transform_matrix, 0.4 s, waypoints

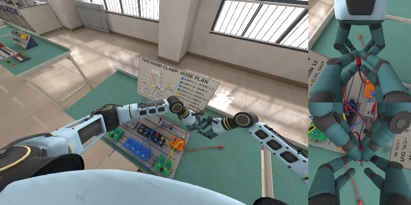R 403 -223 183, 4 50 -87, 100 -8 0, 24, tips 19 -19 130, 19 21 131, -19 18 131, -19 -17 131. L 406 -187 215, -6 -71 -70, -100 9 0, 0, tips 18 4 132, 19 -7 133, -19 -9 132, -19 8 133. Base. Camera 126 11 768, 58 11 -81, 18 -98 0
right matrix: 0.071 0.997 0.042 0.403 0.863 -0.083 0.499 -0.223 0.501 0.001 -0.866 0.183; gripper: 0.024; thumb: 0.019 -0.019 0.130; index: 0.019 0.021 0.131; middle: -0.019 0.018 0.131; ring: -0.019 -0.017 0.131
left matrix: -0.060 -0.996 -0.061 0.406 -0.700 0.086 -0.709 -0.187 0.712 0.000 -0.703 0.215; gripper: 0.000; thumb: 0.018 0.004 0.132; index: 0.019 -0.007 0.133; middle: -0.019 -0.009 0.132; ring: -0.019 0.008 0.133
base: 0.000 0.000 0.000

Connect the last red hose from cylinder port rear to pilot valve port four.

right matrix: 0.042 0.999 0.025 0.400 0.886 -0.049 0.461 -0.260 0.461 0.003 -0.887 0.187; gripper: 0.021; thumb: 0.019 -0.019 0.131; index: 0.019 0.019 0.131; ring: -0.019 -0.018 0.130
left thumb: 0.018 -0.008 0.126; index: 0.019 0.014 0.122; middle: -0.019 0.013 0.122; ring: -0.019 -0.015 0.121
